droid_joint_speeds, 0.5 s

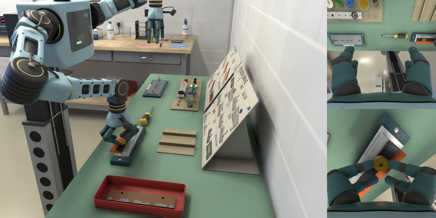R joints 51 65 -86 126 -123 74 27, 328 -219 42, 0 0 -100, -78 -62 -1, 22, tips 19 -20 109, 19 19 109, -19 14 107, -19 -14 107. L joints 114 58 -91 120 -69 100 -26, 381 200 355, 0 0 -100, 0 -100 0, 112, tips 19 66 131, 19 -66 131, -19 -66 131, -19 66 131. Torso joints 837. Base. Camera 638 -1050 577, -16 90 -41, 98 18 0

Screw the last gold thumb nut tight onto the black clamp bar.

[-0.18, -0.08, 0.27, -0.13, 0.02, 0.08, 2.10, 0.93, 0.000, 0.000, 0.000, 0.000, 0.000, 0.000, 0.000, 0.000, 0.000, 0.000, 0.000, 0.000, 0.00, 0.00, 0.00, 0.00, 0.00, 0.00, 0.00, 0.00, 0.000, 0.000, 0.000, 0.000, 0.000, 0.000, 0.000, 0.000, 0.000, 0.000, 0.000, 0.000, 0.000, 0.000, 0.000, 0.000]
